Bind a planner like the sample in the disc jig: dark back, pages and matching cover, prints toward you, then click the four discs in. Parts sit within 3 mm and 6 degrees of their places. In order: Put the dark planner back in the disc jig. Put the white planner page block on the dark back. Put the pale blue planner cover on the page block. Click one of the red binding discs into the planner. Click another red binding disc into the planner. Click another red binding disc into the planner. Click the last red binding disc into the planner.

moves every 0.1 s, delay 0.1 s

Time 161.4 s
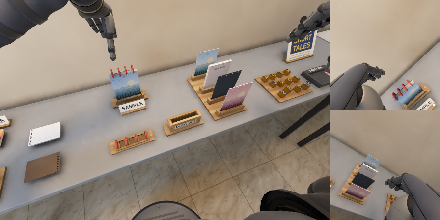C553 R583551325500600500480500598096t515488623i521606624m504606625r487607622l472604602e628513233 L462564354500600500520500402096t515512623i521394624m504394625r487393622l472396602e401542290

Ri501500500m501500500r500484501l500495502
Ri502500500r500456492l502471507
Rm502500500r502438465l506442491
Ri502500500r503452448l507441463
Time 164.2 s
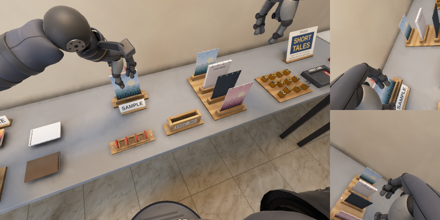C553 R568555352500600501473499596032t515521625i524567626m506570626r490540566l479539560e620503260 L471584338500600500462500407033t515479625i524433626m506430625r490460567l478460560e391557283

R492535517501497501500t500510500i500496500m500495500 L510522482500518500500t500489500i500504500m500505500
R494538513502497501500t500502499i500497499m500498499 L510522481500519500500t500496500m500504500
R494540511502497500500t501511497i499493498m500493498r500501498l500500498 L510523481500519500500t500496500e494512492
R494539510501497500500t500501500i500499500m500499500r500501500l500499500 L510523482500519500500t500497499i500503499m500504499r500500499l501500499e495511493
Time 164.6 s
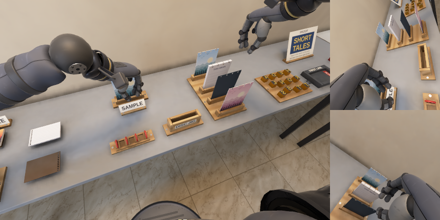C553 R565571360499600502469497595017t515530624i524561625m506563625r490540566l479539559e618505270 L475594330500600501438500422016t515469625i524439626m506438626r490460567l478460560e388563280

R495537509501497500500t501510498i499497499m500496499r500500498l500500499 L510523482499519500500t500498500i500501500m500501500e496512494
R497534507t499496501i500503501m500502501r500500501l500500501 L510523482499519499500e499513495
R498530505501499501500t499498501 L510523482500519500500i500499500e498512495
R498526503 L508524484500519500500
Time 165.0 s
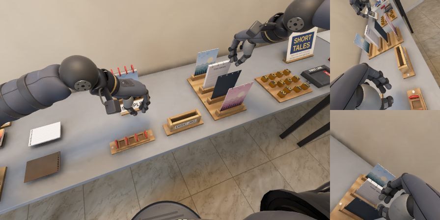C553 R563586363499600503465497594009t516535623i523559625m506560625r490540565l479539559e615507278 L480604322500600500418500442013t515467625i524440626m506440625r490460566l479460559e387568277

R499523501500499500500 L507526487500518500500
R500519500 L505529491500514500500
R500515500e495500507 L502529495500509500500
R500510500 L501524498
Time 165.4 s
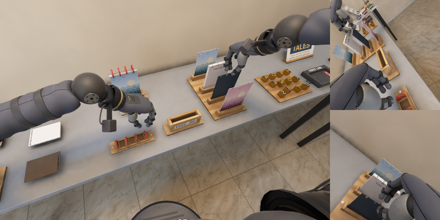C553 R562596364499600503464496593013t515532625i523561626m506561625r490540566l479539559e614509283 L482616317500600500407500463013t515468625i524440625m506440625r490460566l479460559e388574276

R500507500 L500516500
L500508500
hold
R500500500 L500500500
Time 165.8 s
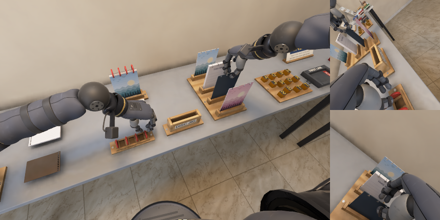C553 R562598364499600503464496593013t515532625i523561626m506561625r490540566l479539559e612509285 L482622317500600500406500465013t515468625i524440625m506440625r490460566l479460559e388578275

hold
Rt500503500i500497500m500498500
R500500499t500506500i500495500m500495500
R501501499i500494500
R501502499t500505500i500494500m500495500
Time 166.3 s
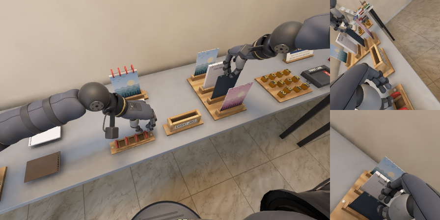C553 R562598364499600503464496593007t515536625i523557626m506558625r490540566l479539559e612509285 L482622317500600500406500465013t515468625i524440625m506440625r490460566l479460559e388578275

Rt500505500i500494500m500495500
Rt500505500m500495500
Rt500502499i500498499m500500499
Rt501507497i499496498m500499498r500500498l500500499
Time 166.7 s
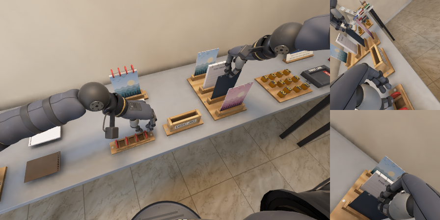C553 R563599364499600503464496593000t515539625i524553626m506553626r490540566l479539559e613510285 L482622317500600500406500465013t515468625i524440625m506440625r490460566l479460559e388578275

R500499500t501511495i498495497m500497497r500500497l501500497
R500493500t501511496m500496498
R500483500i498493497m500496498r500500497
R498471498r500500497l500500498
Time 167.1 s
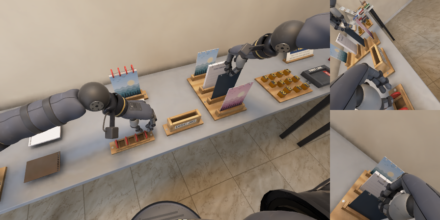C553 R563597364499600503464496593000t515541624i523553625m506553624r490540563l479539557e613509284 L482622317500600500406500465013t515468625i524440625m506440625r490460566l479460559e388578275

R495460496l500500498
R486463490i499494498r500500497l500500498
R476473482l501501498
R466486474r500500497l500501498
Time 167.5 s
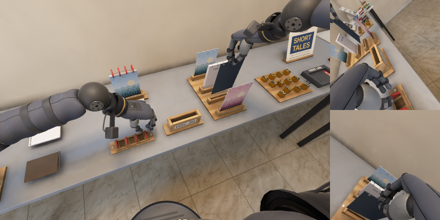C553 R557581359499600504464496593000t515541624i523552625m507553624r491540560l479539554e612503277 L482622317500600500406500465013t515468625i524440625m506440625r490460566l479460559e388578275

R459497469e485483500
R455503466r499501498l500501498e492497507
R455503466e492500512
R457503468e490502516
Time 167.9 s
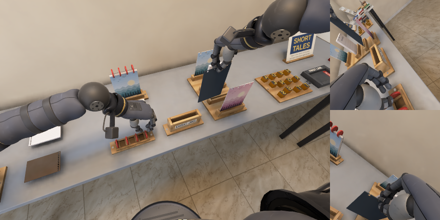C553 R541581347499600504464496593000t515541624i524552625m507553624r490541558l479541552e609499278 L483622317500600500406500465013t515468625i524440625m506440625r490460566l479460559e389578275

R458503469r500501499l500501499e490506521
R463503472e488506521
R470502477e488505519
R479502484t502510497r500501499e491506515
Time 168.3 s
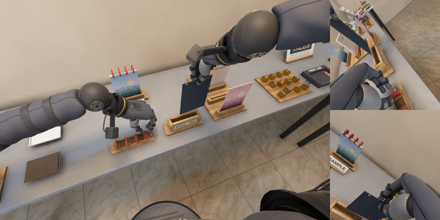C553 R524582335499600504464496593000t515541624i524552625m507553624r490542557l478542551e604500286 L482622317500600500406500465013t515468625i524440625m506440625r490460566l479460559e388578275

R486501490e494505511
R493501494e496502506
Re499501502
hold
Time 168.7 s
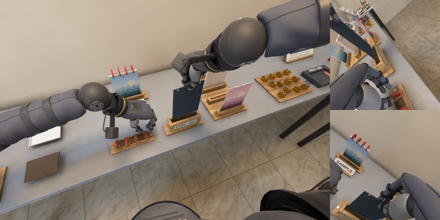C553 R519583331499600504464496593000t515541624i524552625m507553624r490542556l478542551e601502291 L482622317500600500406500465013t515468625i524440625m506440625r490460566l479460559e388578275

hold
R500502501501503502500
R501505502501506503500
R501510501
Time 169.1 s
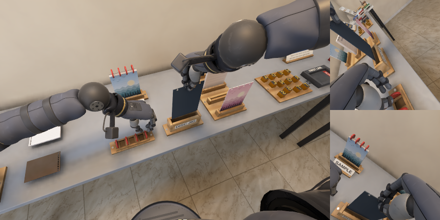C553 R519583331497600504467495594000t515541624i524552625m507553624r490542556l478542551e601502291 L482622317500600500406500465013t515468625i524440625m506440625r490460566l479460559e388578275

R500514500e500512511
R499520501500500499500e501520516
R499524503e498519517
R499524504499500500500
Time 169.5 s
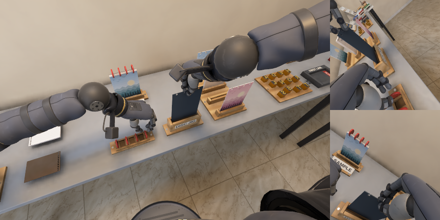C553 R519590332497600504470495595000t515541624i524552625m507553624r490542556l478542551e600507296 L482622317500600500406500465013t515468625i524440625m506440625r490460566l479460559e388577275

R499521503498500500500
R499514502498500499500
R499508502
hold
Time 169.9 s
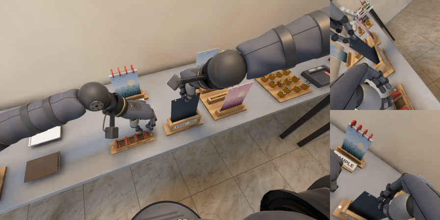C553 R518598333498600502469497595000t515541624i524552625m507553624r490542556l478542551e598512301 L482622317500600500406500465013t515468625i524440625m506440625r490460566l479460559e388578275

hold
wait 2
R500500500t501508497i499495498m499497499
R500501500t500503499i500498500m500499500
Rt500499500i500501500m500501500
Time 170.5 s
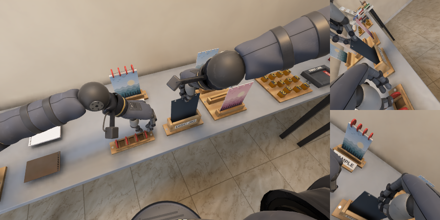C553 R518599333498600502469497595000t515541624i524552625m506554624r490542556l478542551e598512301 L482622317500600500406500465013t515468625i524440625m506440625r490460566l479460559e388578275

R500499500t500498500i500502500m500502500
R500492500t500497500i500505500m500503500
R500484500t500496500i500505500m500504500
R503476503t500492500i500509500m500508500r500500503l500498504
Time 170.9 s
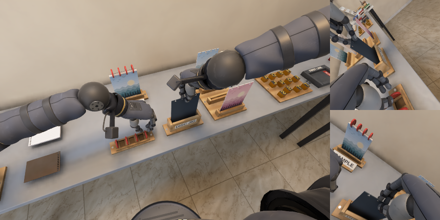C553 R518598333498600502469497595002t515538624i524555626m506556625r490542556l478542551e598511301 L482622317500600500406500465013t515468625i524440625m506440625r490460566l479460559e388578275

R508473509t500493500r500499504l500499503
R517480520499499499500r500498507l501498506
R525490530r500499504l500500503
R531497538500499500500r500500504l500500503e522514490
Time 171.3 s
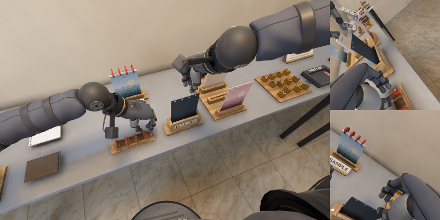C553 R522588338498600502469498595017t515531624i524563626m506563625r490541560l478540555e603507294 L482622317500600500406500465013t515468625i524440625m506440625r490460566l479460559e389578275

R533500541500498500500t500499500r500500502l500500502e519516493
R534501541r500500502e514514496
R534499541500499499500r500500502e509511498
R534499541500499499500r500500502l500500501e506511500
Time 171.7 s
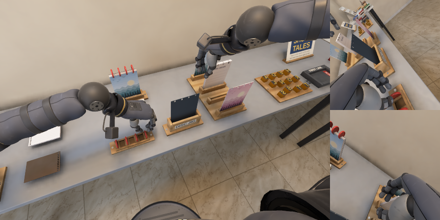C553 R536587354498600501467499594019t515530624i524564626m506564625r490541564l478540558e610513291 L482622317500600500406500465013t515468625i524440625m506440625r490460566l479460559e388578275

R533500541500498499500r500499501
R531501537
R526502532l501499501
R520509524
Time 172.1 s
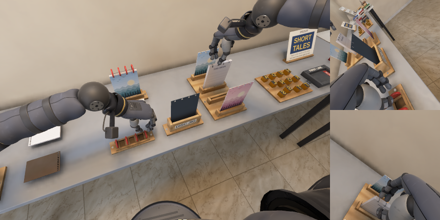C553 R552587373499600500465500594019t515530624i524564626m506564625r490540566l478540559e612518292 L482622317500600500406500465013t515468625i524440625m506440625r490460566l479460559e388578275

R513517517
R507521509
R502520503
R500516500
